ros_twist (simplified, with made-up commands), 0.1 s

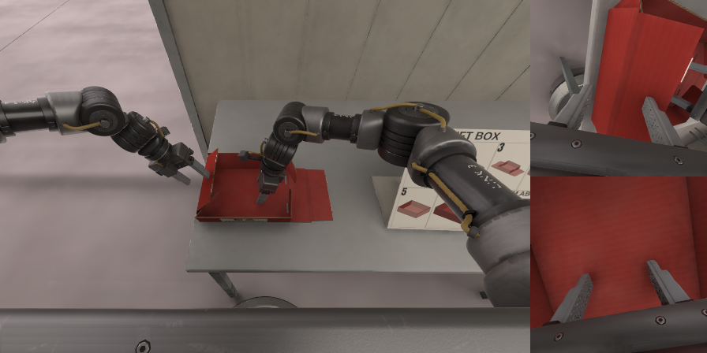R 511 14 817, 0 26 -96, 100 0 0, 72. L 509 206 891, 0 -48 -88, -1 -88 48, 66. Base. Head 0 55. Camera 120 -1 1447, 58 0 -82, 0 -100 0

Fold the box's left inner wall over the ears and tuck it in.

right_twist: {linear: {x: 0.000, y: 0.000, z: 0.000}, angular: {x: 0.00, y: 0.00, z: 0.00}}
right_gripper: {position: 0.072}
left_twist: {linear: {x: -0.004, y: -0.006, z: -0.022}, angular: {x: 0.06, y: 0.03, z: 0.00}}
left_gripper: {position: 0.066}
cmd_vel: {linear: {x: 0.000, y: 0.000}, angular: {z: 0.00}}
head: {pan: 0.00, tilt: 0.00}
